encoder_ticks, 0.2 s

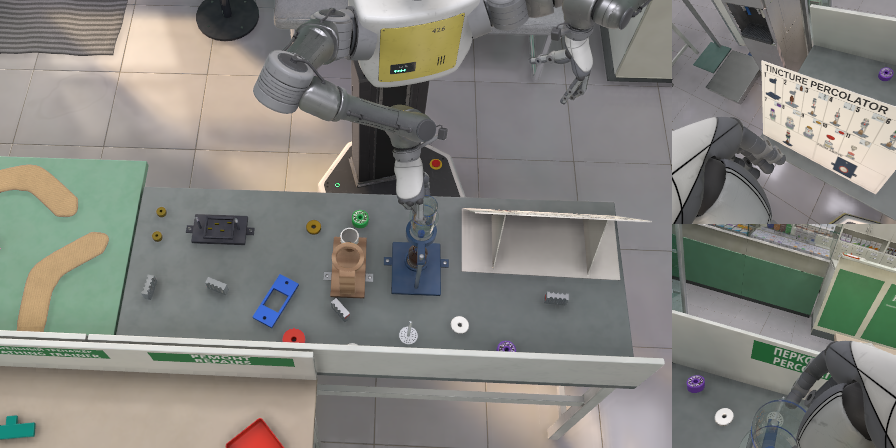R joints 122 55 -111 128 -116 61 -42, 527 -90 1135, 14 31 -94, 91 -41 0, 34, tips 14 16 126, 16 85 127, 7 49 67, -11 46 60. L joints 98 101 -61 130 -63 96 -80, 339 260 1293, -26 -42 -87, -67 -57 48, 104, tips 9 10 133, 25 -112 135, 6 -113 135, -11 -113 131. Torso joints 794. Base. Camera 1358 -465 2812, -45 8 -89, 22 97 -2
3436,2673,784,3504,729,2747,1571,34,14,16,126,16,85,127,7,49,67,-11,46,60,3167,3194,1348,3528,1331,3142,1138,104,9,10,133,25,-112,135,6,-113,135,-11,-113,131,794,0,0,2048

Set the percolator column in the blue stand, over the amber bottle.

3412,2659,784,3511,692,2757,1603,19,14,30,124,18,71,125,7,48,68,-11,46,60,3168,3194,1349,3528,1332,3142,1138,104,9,10,133,25,-112,135,7,-113,135,-11,-113,131,794,0,0,2048
